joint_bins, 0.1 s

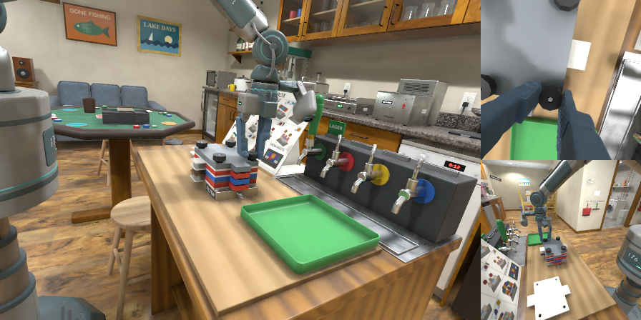R joints 30 55 76 0 48 71, 613 -332 118, 1 -1 -100, 98 -18 1, 28. Torso joints 258. Camera 228 -828 295, 53 79 -30, 84 -53 10

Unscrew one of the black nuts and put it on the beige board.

127 127 129 128 128 83 0 128
